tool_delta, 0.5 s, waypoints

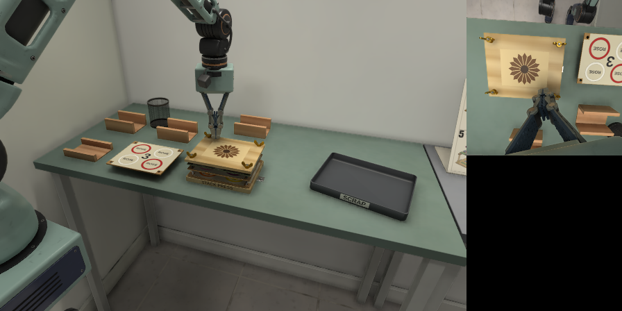R -45 381 783, 0 100 0, -100 0 -1, 0. Base. Camera 478, 1 51 86, 100 -1 0

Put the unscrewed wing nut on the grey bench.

R459509502500500497501 B500500500
